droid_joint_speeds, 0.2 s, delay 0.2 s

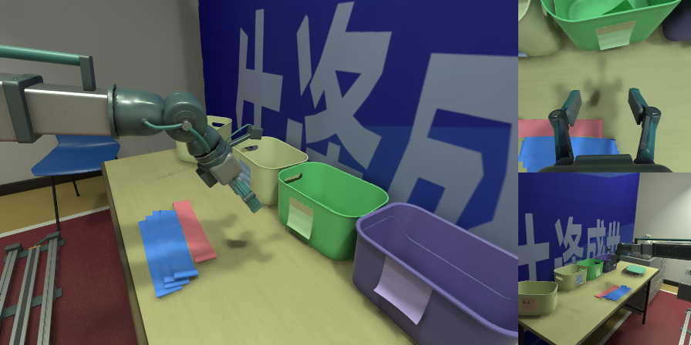R joints 13 83 74 75 6 -52 -12, 755 -143 159, 51 -4 -86, -6 -100 1, 70. Torso joints 690. Camera 511 -552 465, 50 74 -46, 84 -55 2

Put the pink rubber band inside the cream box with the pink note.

[-0.32, -0.19, -0.078, -0.078, -0.26, 0.27, 0.43, 0.27, 0.000]
